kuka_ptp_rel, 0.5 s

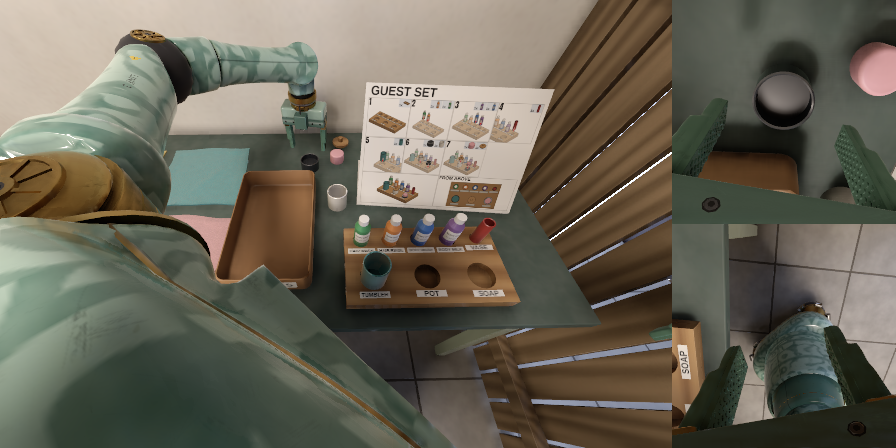R joints 109 55 -102 112 -117 104 -129, 448 -262 1009, -2 0 -100, -47 -88 1, 59. L joints 95 62 -105 67 121 -88 63, 518 512 907, 1 0 -100, 54 -84 0, 82. Torso joints 326. Base. Head 42 55. Camera 125 48 1351, 43 39 -82, 67 -74 0

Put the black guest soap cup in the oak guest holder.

L: PTP_REL {A1 -2.12, A2 -0.71, A3 0.15, A4 -1.03, A5 -0.87, A6 2.33, A7 -1.18}
